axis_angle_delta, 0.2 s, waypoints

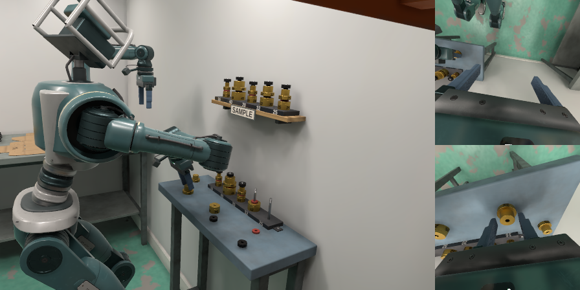R 394 6 37, 34 3 -94, -7 100 0, 45. L 303 286 313, 0 0 -100, 0 100 0, 110. Base. Camera -48 -1029 494, 46 85 -25, 88 -47 6

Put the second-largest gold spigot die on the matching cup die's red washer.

right position: 0.1 0.0 -0.9; rotation: 0.19 -0.15 -0.97 0.5; gripper: 0.1
base: 0.0 0.0 0.0
